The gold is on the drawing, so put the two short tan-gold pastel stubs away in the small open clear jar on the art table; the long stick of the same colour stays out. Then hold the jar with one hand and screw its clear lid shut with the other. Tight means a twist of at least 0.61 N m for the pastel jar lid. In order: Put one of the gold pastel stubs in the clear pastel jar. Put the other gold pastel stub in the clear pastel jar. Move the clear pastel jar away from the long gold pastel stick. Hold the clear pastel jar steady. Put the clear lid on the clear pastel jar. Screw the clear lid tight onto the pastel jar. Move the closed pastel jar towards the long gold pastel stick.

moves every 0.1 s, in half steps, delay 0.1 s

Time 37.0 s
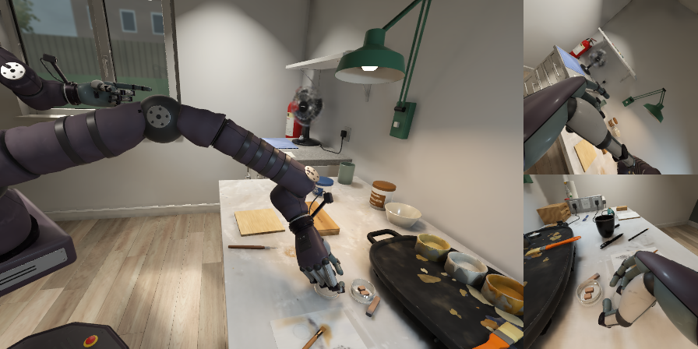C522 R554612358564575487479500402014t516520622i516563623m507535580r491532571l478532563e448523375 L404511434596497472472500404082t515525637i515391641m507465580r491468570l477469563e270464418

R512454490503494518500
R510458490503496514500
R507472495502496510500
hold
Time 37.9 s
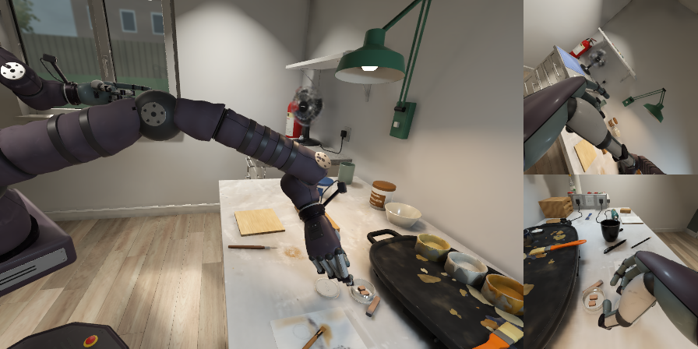C522 R556605357557582490483500402016t515519622i516564623m507535580r491532571l478532563e449520369 L404511434596497472472500404082t515525637i515391641m507465580r491468570l477469563e270464418

Rt501489512i500516511m499504520
Rt502473518i501531516m498526547
Rt500463512i507533512m499561554
Rt501470503i507523505m501560535
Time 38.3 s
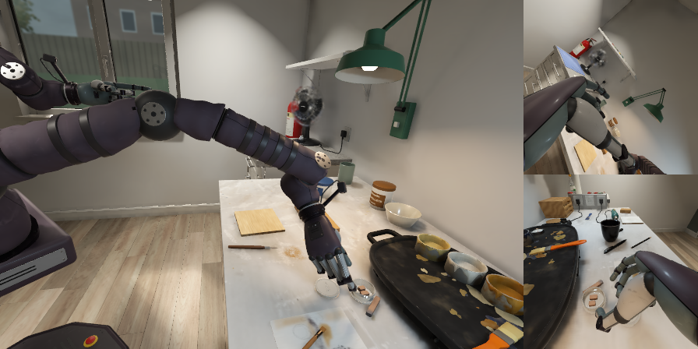C522 R556605357557582490483500402054t517500638i516589638m505548617r491532571l478532563e449520369 L404511434596497472472500404082t515525637i515391641m507465580r491468570l477469563e270464418

Rt499485498i506513501m502546512
Rt499494498i503507500m501521501
hold
hold
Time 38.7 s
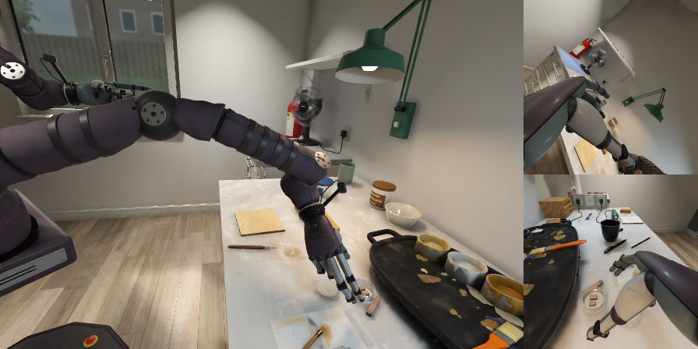C522 R556605357557582490483500402114t516477638i523608640m506606641r491532571l478532563e449520369 L404511434596497472472500404082t515525637i515391641m507465580r491468570l477469563e270464418

Rm500501500
hold
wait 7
Rt501499500
Rt500499500
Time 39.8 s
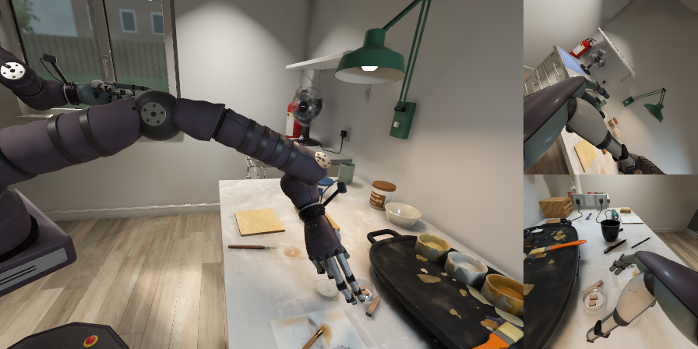C522 R556605357557582490483500402114t516476637i524609640m506609640r491532571l478532563e449520369 L404511434596497472472500404082t515525637i515391641m507465580r491468570l477469563e270464418

Rt500509502i500493500m500494500
Rt499518502i500487500m500488500
R500498500t499514502i500487500m500488500
R502500500t499511500i500487500m500488500
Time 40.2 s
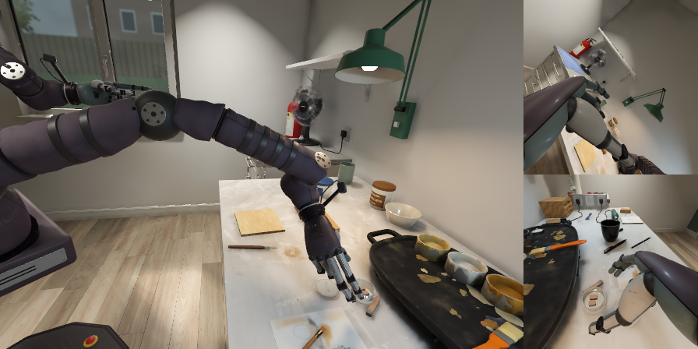C522 R556605357557582490483500402097t515488639i524599640m506600640r491532571l478532563e449520369 L404511434596497472472500404082t515525637i515391641m507465580r491468570l477469563e270464418

R504502499t500506500i500487500m500488500
R506502499t500505500i500489500m500488500
R508504499t500505500i500495500m500495500
R508504497i500498500m500495500
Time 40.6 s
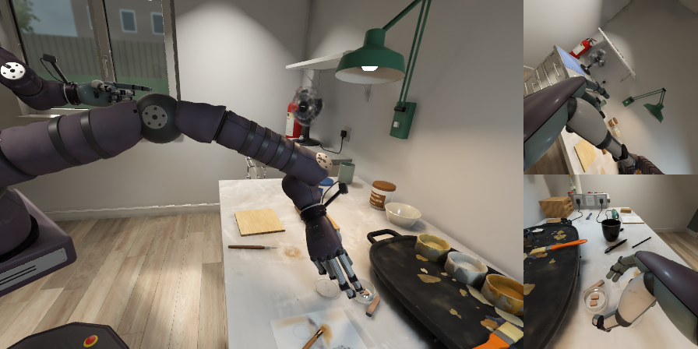C522 R557605357557582490483500402073t515497640i524584640m506586640r491532571l478532563e450522369 L404511434596497472472500404082t515525637i515391641m507465580r491468570l477469563e270464418

R508504497t500503500i500499500m500499500r500500499
R508502497t500506500i500496500m500497499r500500497l500500498
R506502497t500501500i500499500m500499500r500500499l500500499
R506502499t500505500i500497500m500497500r500500499l500500499
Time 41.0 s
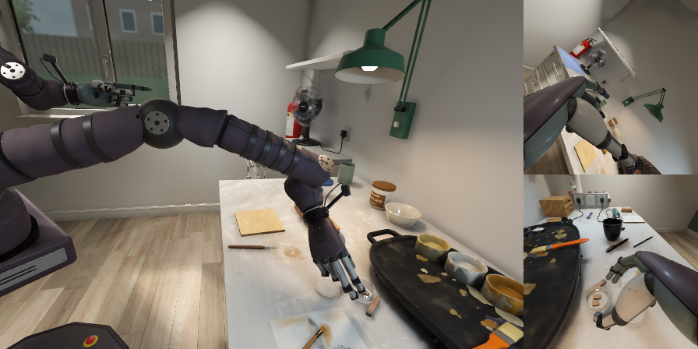C522 R559606357557582490483500402065t515502640i524581640m506583640r491532569l478532562e451524368 L404511434596497472472500404082t515525637i515391641m507465580r491468570l477469563e270464418

R506504499t500499500i500501500m500500501r500500502l500500501
R508506499
R508506497i500502500m500501500
R509512496
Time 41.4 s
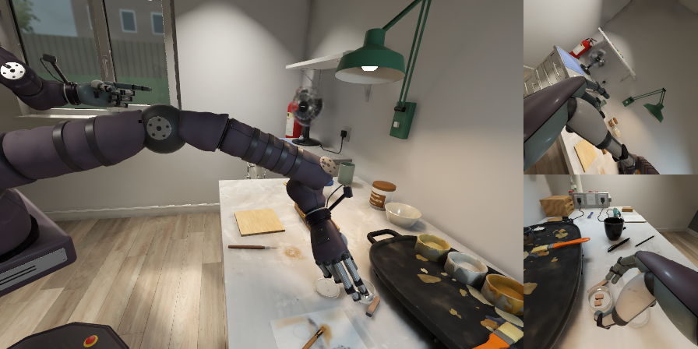C522 R560607356557582490483500402064t515502640i524582640m506582641r491532570l478532562e451527368 L404511434596497472472500404082t515525637i515391641m507465580r491468570l477469563e270464418

R509516496t500499500
R512524498
R514526497
R512524498
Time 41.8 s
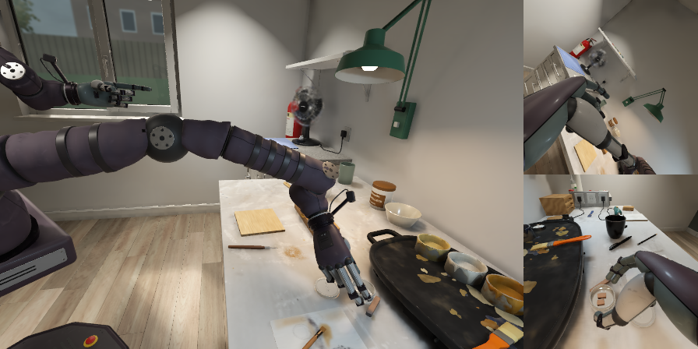C522 R562610356557582490483500402066t515502640i524582640m506582640r491532570l478532562e453531367 L404511434596497472472500404082t515525637i515391641m507465580r491468570l477469563e270464418

R508518497
R502510500
hold
hold
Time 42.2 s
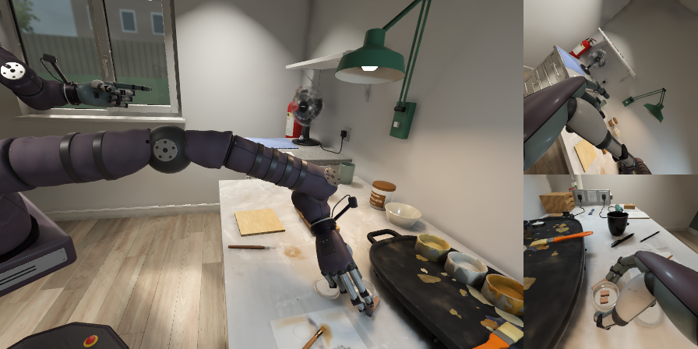C522 R564614356557582490483500402066t515502640i524582640m506582640r491532570l478532562e454537367 L404511434596497472472500404082t515525637i515391641m507465580r491468570l477469563e270464418

R498498498
Rt500504500i500495500m500495500
hold
Rt500504500i500495500m500495500
Rt500503500i500495500m500495500
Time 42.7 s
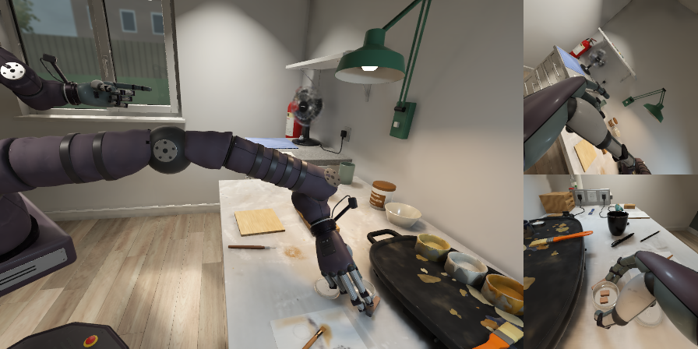C522 R564614356557582490483500402059t515504640i524578640m506579640r491532570l478532562e454537367 L404511434596497472472500404082t515525637i515391641m507465580r491468570l477469563e270464418

Ri500495500m500495500
Rt500503500i500495500m500495500
Rt500503500i500496500m500495500
Rt500499500i500501500m500499500
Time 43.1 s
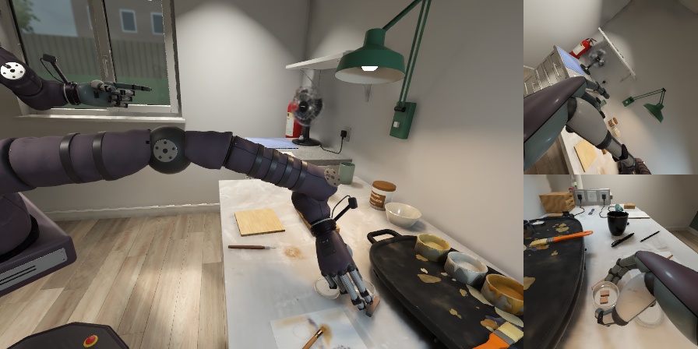C522 R564614356557582490483500402051t515507640i524573640m506573641r491532570l478532562e454537367 L404511434596497472472500404082t515525637i515391641m507465580r491468570l477469563e270464418

Rt500504500i500499500m500499499r500500499
Rt500508499i499497499m500497498r500500496l500500497
Rt500510499i499495499
Rt500509499i500494499m500495499r500500496l500500497
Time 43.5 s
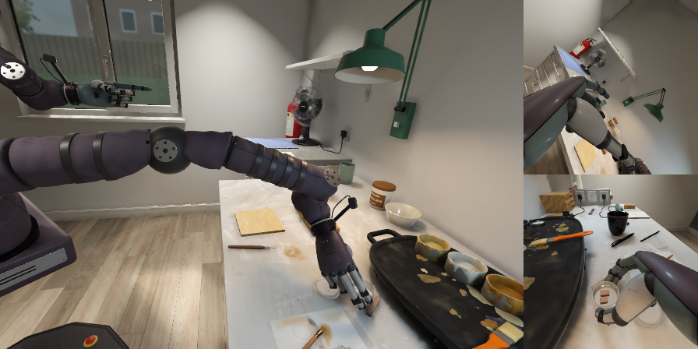C522 R564614356557582490483500402049t515509640i523573640m506573640r491532568l478532561e454537367 L404511434596497472472500404082t515525637i515391641m507465580r491468570l477469563e270464418

Ri500494499m500494499r500501496l500501497
Rl500501497
Rr500501497l500501497
Rr500501497l500501497
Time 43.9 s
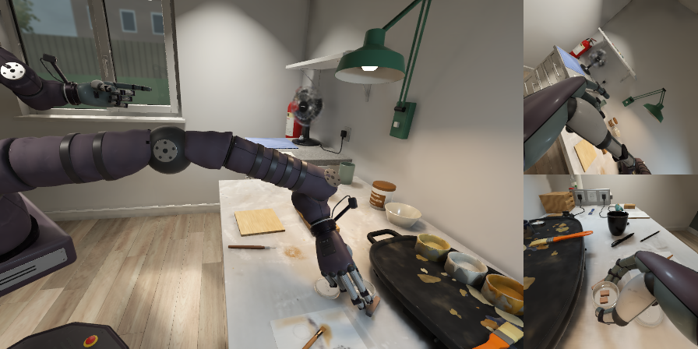C522 R564614356557582490483500402048t515509640i524572640m506572640r491533563l478533557e454537367 L404511434596497472472500404082t515525637i515391641m507465580r491468570l477469563e270464418

hold
R494494501r500501497l500501497
R490490502
R482482503r500501498l499501498
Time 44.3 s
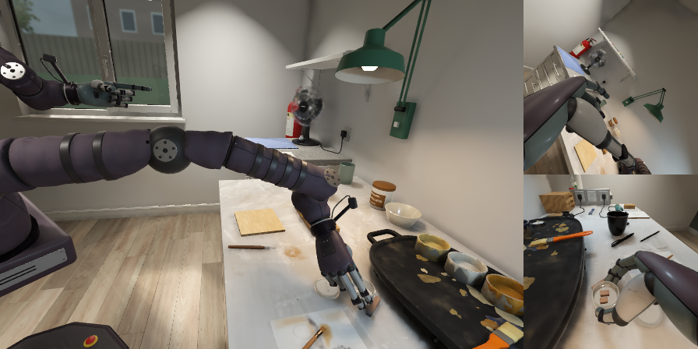C522 R564614356557582490483500402048t515509640i524572640m506572640r491535560l478534553e454537367 L404511434596497472472500404082t515525637i515391641m507465580r491468570l477469563e270464418

R472474505
R453466509r500502499l499501499
R433464512
R408468517500496500500e456386526
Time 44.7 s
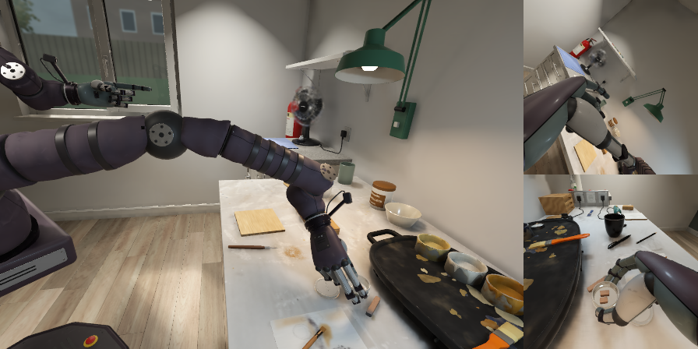C522 R559610357557582490483500402048t515509640i524572640m506572640r491536558l477535552e452530368 L404511434596497472472500404082t515525637i515391641m507465580r491468570l477469563e270464418

R389476518500490502500e446380526
R375488515500484502500
R366494512500480502500
R362500511500476502500
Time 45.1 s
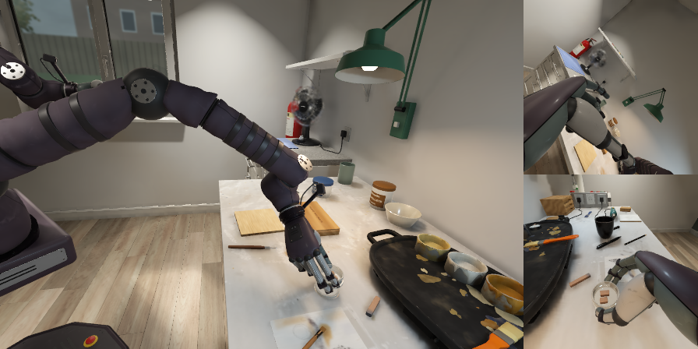C522 R543607359557582494489500401048t515509640i524572640m506572640r491537558l477535551e444511372 L404511434596497472472500404082t515525637i515391641m507465580r491468570l477469563e271464418

R362500511500474502500
R362502511500474502500
R364502511500474500500
R368504512500476500500
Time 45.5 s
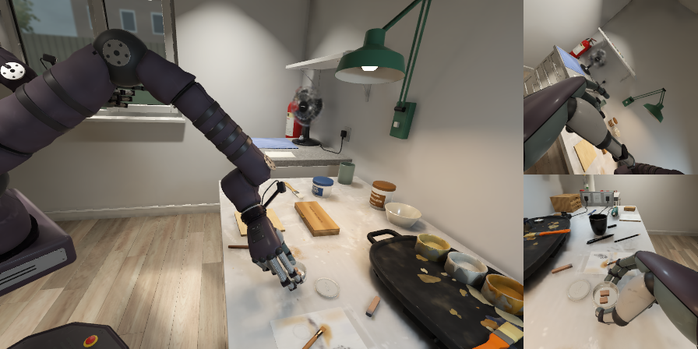C522 R521607362558582502503501400048t515509640i524572640m506572640r491537558l477535551e434495373 L404511434596497472472500404082t515525637i515391641m507465580r491468570l477469563e271464418

R376506511498478500500e444454516
R396514509498482502500e459472522
R420522507
R448526504500494500500
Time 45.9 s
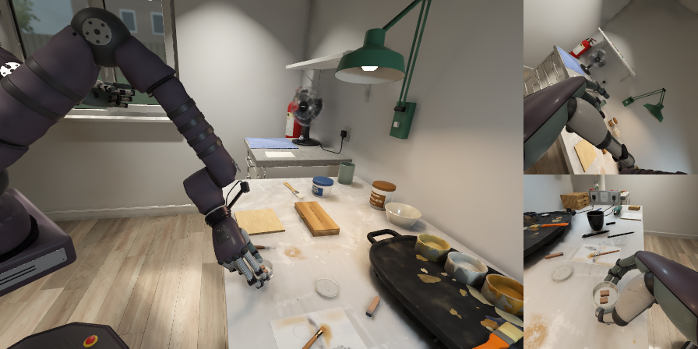C522 R502609363557582509515500401048t515509640i524572640m506572640r491537558l477535551e425487375 L404511434596497472472500404082t515525637i515391641m507465580r491468570l477469563e271464418

R468526502
R482520501
R492512499
R496506499
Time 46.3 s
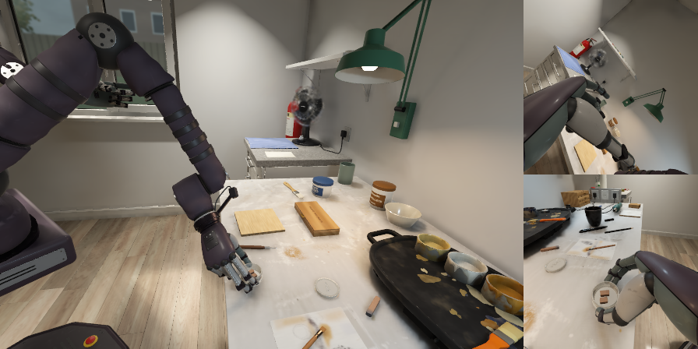C522 R497613364557582510517500401048t515509640i524572640m506572640r491537558l477535551e423488379 L404511434596497472472500404082t515525637i515391641m507465580r491468570l477469563e271464418

hold
hold
hold
Rt500506499i499496499m500496499 Lt500495502i500506500
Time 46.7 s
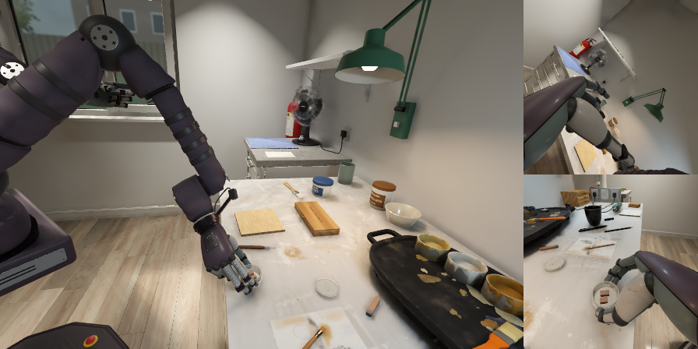C522 R497614364557582510517500401048t515509640i524572640m506572640r491537558l477535551e424489380 L404511434596497472472500404082t515525637i515391641m507465580r491468570l477469563e271464418

Rt500502500i500499500m500499500 Lt500489502i500512500
Rt500499500i500501500m500501500 Lt500489502i500512500
Rt500497500i500503500m500503500 Lt500487500i500512500
R498498500t500495500i500505500m500505500 Lt500488500i500512500
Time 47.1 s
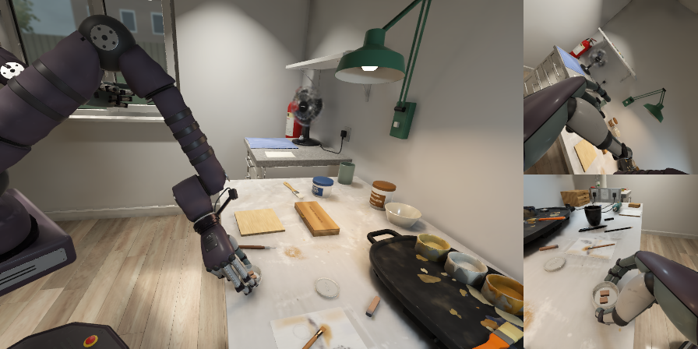C522 R497614364557582510517500401051t515508640i524573641m506574641r491537558l477535551e424489380 L404511434596497472472500404064t515513640i515403641m507465580r491468570l477469563e271464418

Rt500491500i500509500m500509500r500498505l501498505 Lt500488500i500512500
Rt500495500i500507500m500507500r500496508 Lt500497500i500503500
Rr500496508l501498505 Lt500486501i500514499m500500497r500499498l500499498
Rt500501500r500498506l500499506 Lt500497500i500504500m500500499r500499500l501500500
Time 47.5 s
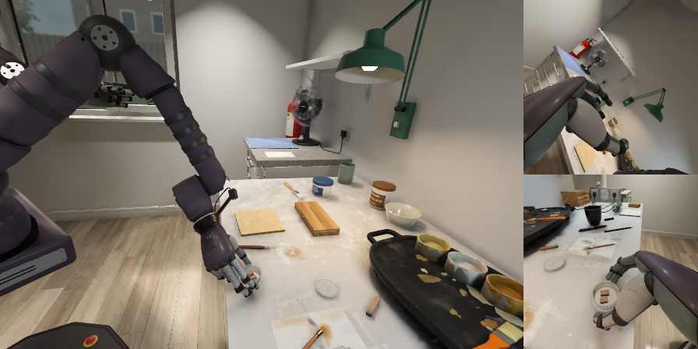C522 R497614364557582510517500401067t515500640i524582641m507582641r491534564l478533556e424489380 L404511434596497472472500404047t515502640i515414641m507465580r491468570l477469563e271464418

Rt500501500r500499504l500499506 Lt501484500i501516498m500500498r500499498l500500498
Rr500500503l500499504 Lt500503499i500496500m500500502r500500501l500500501
hold
hold
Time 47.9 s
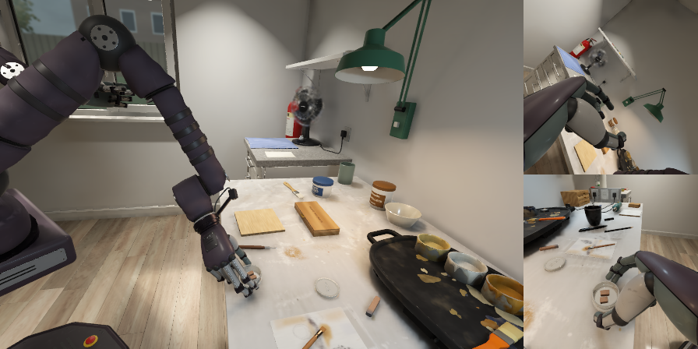C522 R497614364557582510517500401067t515501640i524582641m507582641r491532569l478532562e424489380 L404511434596497472472500404029t516490640i516427640m507465578r491467568l478468561e271464418

L500500498
R498496498 L503506495502502502500
R498492498 L518522487505508503500
R498484498 L536540477507514507500
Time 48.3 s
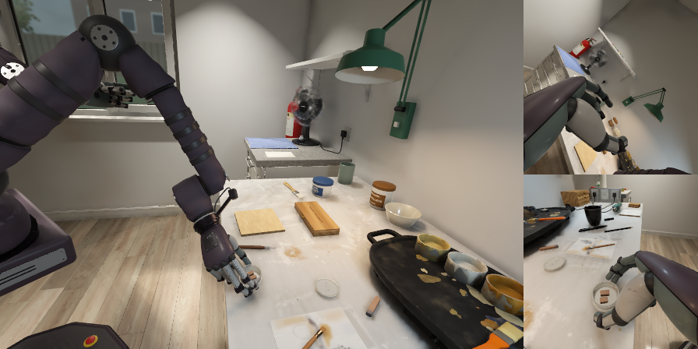C522 R497614364557582510517500401067t515501640i524582641m506583641r491532570l478532562e424489380 L405511433596498472472500404041t515497639i515418640m507465580r491468570l478468563e271464418

R498466498498498500500 L559562467510520510500
R501452496496492503500 L576578458512524512500
R517446491493480505500 L584590450515528514500
R534452486487464508500 L588596447517530515500
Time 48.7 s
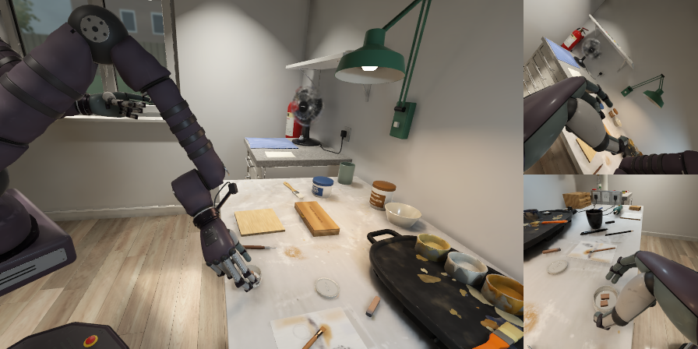C522 R497609364556582510519499402067t515501640i524582641m506583641r491532570l478532562e422486377 L414522428592505462461504408041t515497639i515418640m507465580r491468570l478468563e283464424

R556464482482448513500 L590598447517530515500
R571478479477434517500 L592598446517530515500
R581486475473426519500 L592598446517530515500
R585490474471422520500 L591598444517532515500
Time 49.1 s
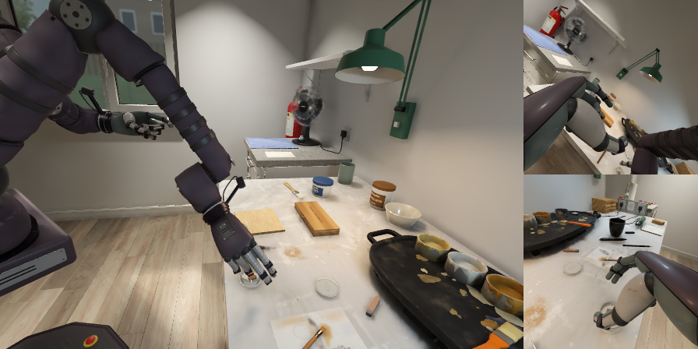C522 R506604362546588516546492412067t515501640i524582641m506583641r491532570l478532562e421482369 L429538419584516448446508416041t515497639i515418640m507465580r491468570l478468563e303468433

R587490474471420520500 L591596444517532515500
R585492476473420519500e531528500 L592596446517530515500
R583492477473424517500e533546545 L590592447517528515500
R582492479475426517500e535562567 L586588450515528516500
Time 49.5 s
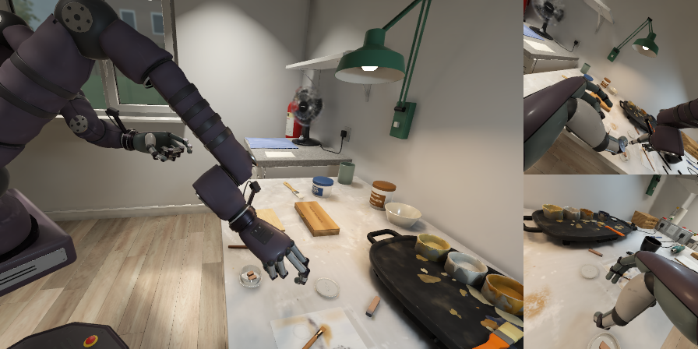C522 R519604358527594518580488441067t515501640i524582641m506583641r491532570l478532562e425484366 L444554410572528436432510427041t515497639i515418640m507465580r491468570l478468563e322476438

R583488485475426517500e543570559 L584588450515528516500
R583488485473424517500e553572525 L588590449517528515500
R580490481473424517500 L592594446517530515500
R578494480473426517500 L593596444517530515500
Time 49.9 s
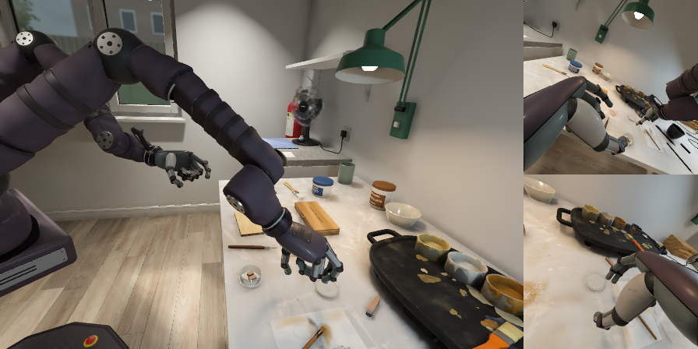C522 R532603355511599512598491480067t515501640i524582641m506583641r491532570l478532562e432494375 L457569401558540429420509440041t515497639i515418640m507465580r491468570l478468563e338487440

R566494484478438514500 L594596446517530515500
R551496489484452511500 L594594446517530515500
R529496493489470506500 L595594444519530515500
R513496495494484503500 L595594442519530515500
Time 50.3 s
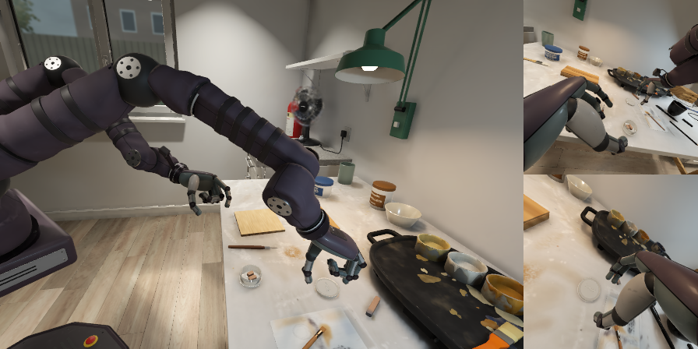C522 R542603352501600502599499514067t515501640i524582641m506583641r491532570l478532562e440504372 L472586392541551424411507456041t515497639i515418640m507465580r491468570l478468563e353502439

L593594442517528515500
L589590445517528513500
L576576458514522512500
L560558473512516508500
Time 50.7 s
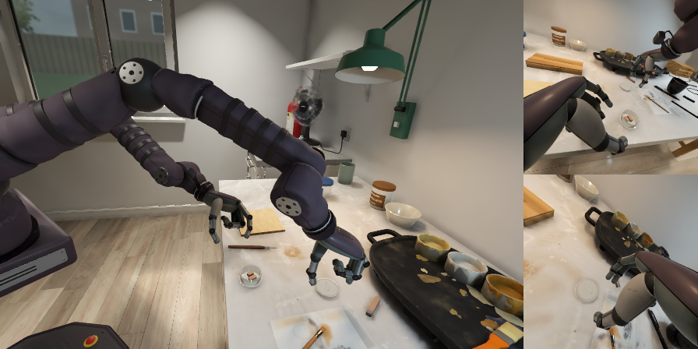C522 R543603351500600500598500519067t515501640i524582641m506583641r491532570l478532562e442506371 L486602382523560424404502473041t515497639i515418640m507465580r491468570l478468563e365526437

L537536489
hold
hold
L500498500500500500500
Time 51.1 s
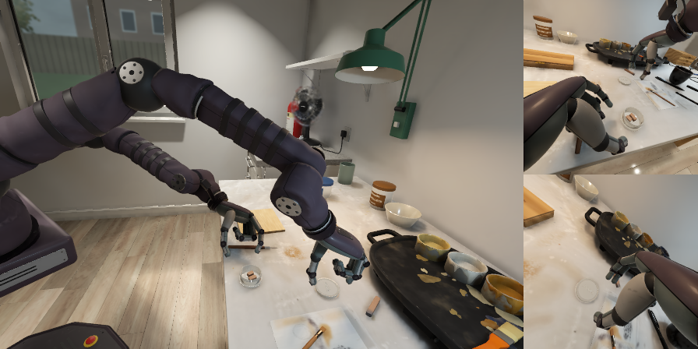C522 R543603352500600500598500519067t515501640i524582641m506583641r491532570l478532562e442506371 L492608380517564425403500478041t515497639i515418640m507465580r491468570l478468563e370544434

hold
hold
hold
L500498490
L506500479
